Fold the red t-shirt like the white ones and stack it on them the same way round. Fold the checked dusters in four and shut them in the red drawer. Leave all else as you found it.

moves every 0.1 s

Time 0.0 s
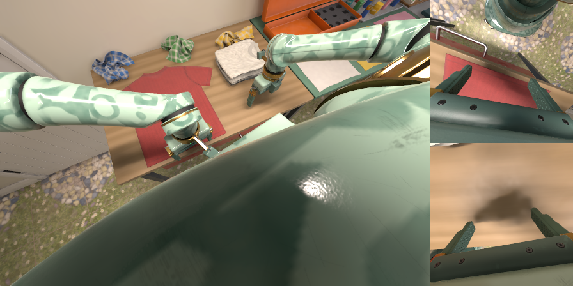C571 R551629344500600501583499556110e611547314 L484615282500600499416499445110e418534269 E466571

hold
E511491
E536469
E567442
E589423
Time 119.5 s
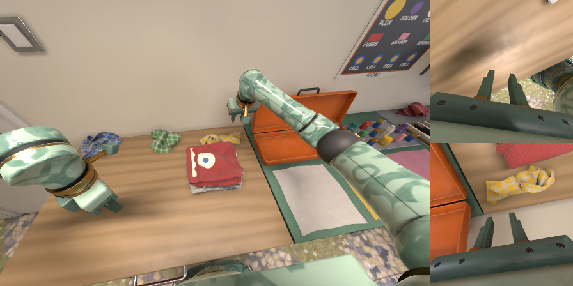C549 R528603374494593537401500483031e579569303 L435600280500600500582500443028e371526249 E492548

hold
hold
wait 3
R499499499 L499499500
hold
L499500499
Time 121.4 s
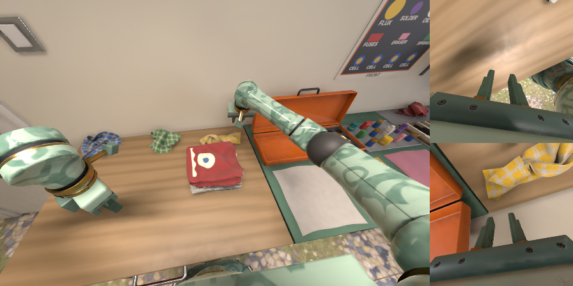C549 R531614385501590544400501501028e574571303 L434600280500600500582500443028e371526249 E492548

R505521513505508500500
R504521512505507500500
R504522511504506500500
R504523510503505500500
R504523509503505500500
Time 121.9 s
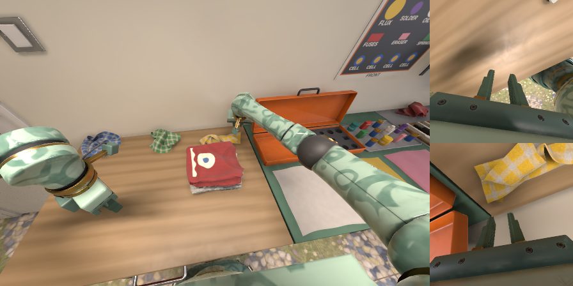C549 R533626391507587549401500513025e568574303 L434600280500600500582500443028e371526249 E492548

R504522508503505500500
R503518506503504500500
R502513504502503500500
R501507501
hold
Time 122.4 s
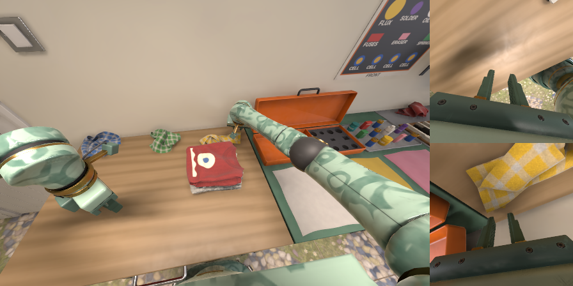C549 R535634393509586551402500518025e563575303 L434600280500600500582500443028e371526249 E492548

hold
R500499500
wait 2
R499501500
R499504500
R499507499
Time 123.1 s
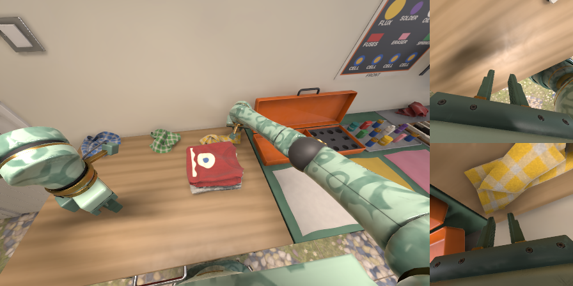C549 R534635394509586551402500518025e562575303 L434600280500600500582500443028e371526249 E492548

R500509499
R500510499
R500510500
R500508499
R500506499
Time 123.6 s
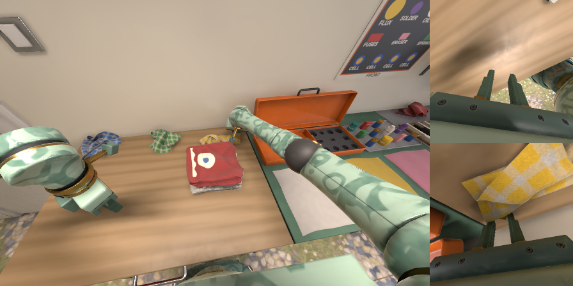C549 R534640393509586551402500518025e560576302 L434600280500600500582500443028e371526249 E492548

hold
hold
hold
R500500500
R500501501
R500501501
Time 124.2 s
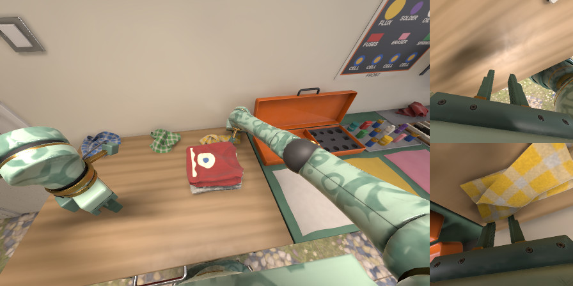C549 R534641394509586551402500518025e559576302 L434600280500600500582500443028e371526249 E492548

R500501501
R500501501500500500497
R500502501500500500496
hold
R501501500500500500503
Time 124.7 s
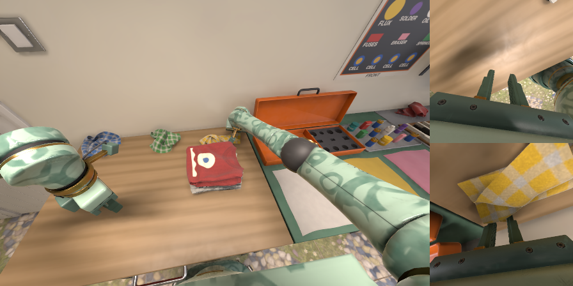C549 R534641394509586551402500518021e557575303 L434600280500600500582500443028e371527250 E492548

hold
R501502500
hold
hold
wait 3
R501502500500500500494
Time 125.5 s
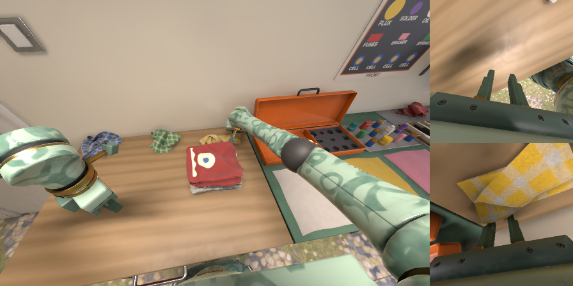C549 R534641395509586551402500518024e557575303 L434600280500600500582500443028e371527250 E492548

hold
R500502499500500500490
R500503499
R501503499499500500506
hold
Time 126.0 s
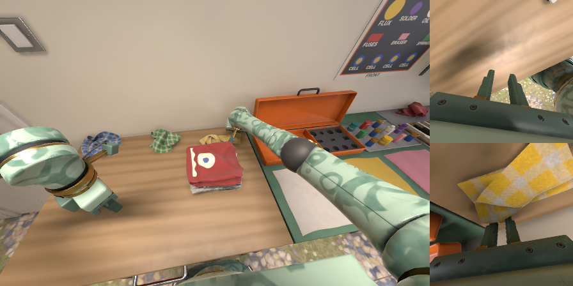C549 R534641395509586551402500518016e557575303 L434600280500600500582500443028e371527250 E492548

hold
R501502500500500500500
R501503500500500500494
hold
R501502499500500500494
hold
R501503499
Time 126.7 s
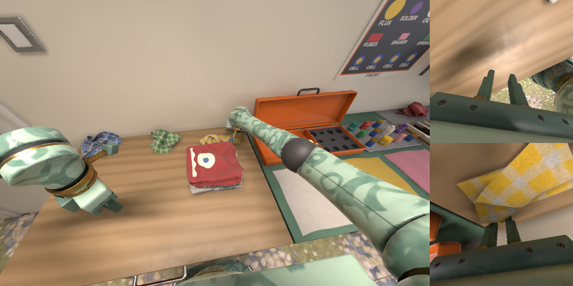C549 R534641395509585551402500518012e557575303 L434600280500600500582500443028e371527249 E492548

hold
hold
hold
R500503500499500500497
R500503500499500500506
R501503499
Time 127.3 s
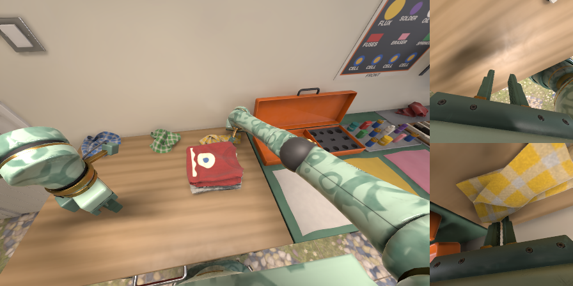C549 R534641395509586551402500518007e556575303 L434600280500600500582500443028e371527250 E492548

hold
R501503499500500500497
hold
hold
R501503499499500500504
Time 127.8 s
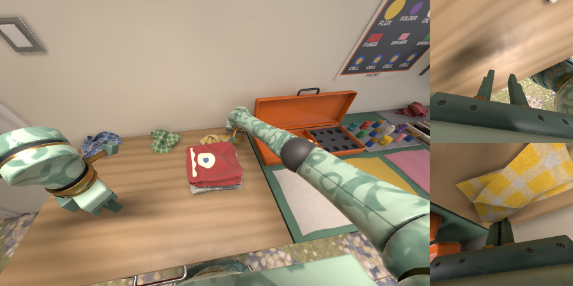C549 R534641395509585551402500518003e557575303 L434600280500600500582500443028e371527249 E492548

R501503499499500500495
hold
hold
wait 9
R501494499500500500500
R501488498501499500500
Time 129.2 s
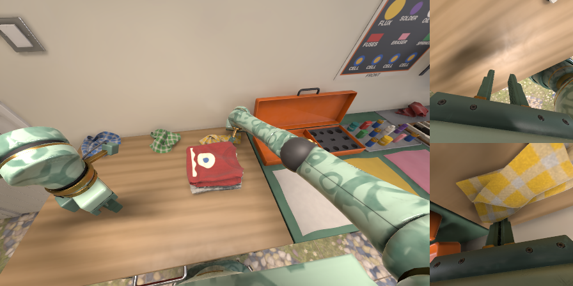C549 R534640394509586551402500518002e558575303 L434600280500600500582500443028e371527249 E492548

R501477497501498500500
R500470496501497500500
R499465496502497500500
R498465496502497500500
R498465495502497500500
